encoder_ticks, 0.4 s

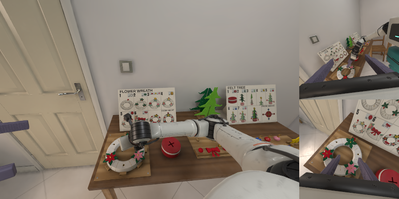R joints 51 44 -65 123 -145 94 75, 489 -190 884, 52 -7 -85, -15 -99 0, 72. L joints 42 36 -8 107 -68 86 -38, 437 98 1164, 3 -96 -28, -100 -2 -3, 128. Torso joints 370. Base. Head -36 30. Camera 143 -53 1364, 70 -51 -50, -59 -81 0
2633,2550,1310,3449,393,3114,2900,72,2530,2452,1952,3260,1271,3023,1616,128,370,0,0,2048,1639,2390

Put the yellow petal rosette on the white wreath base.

2556,2770,1367,3552,437,3029,2905,72,2530,2452,1951,3260,1271,3023,1616,128,370,0,0,2048,1640,2391
